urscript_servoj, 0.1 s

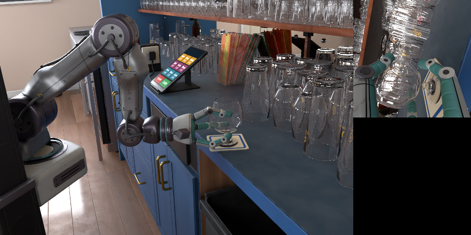R joints 69 47 139 -96 -165, 231 -445 954, 36 -93 0, 24 9 -97, 65, tips 0 -39 125, 16 9 123, -52 30 123. Torso joints 551. Camera -480 -671 1259, 84 42 -35, 43 -90 -5
servoj([1.2033, 0.8194, 2.4196, -1.6714, -2.8853])
rq_move(116)
set_thumb([0.000, -0.039, 0.125])
set_index([0.016, 0.009, 0.123])
set_middle([-0.052, 0.030, 0.123])
set_torso([0.551])

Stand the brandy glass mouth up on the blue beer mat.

servoj([1.2031, 0.8203, 2.4226, -1.6684, -2.8907])
rq_move(79)
set_thumb([0.000, -0.053, 0.124])
set_index([0.024, 0.014, 0.123])
set_middle([-0.053, 0.031, 0.124])
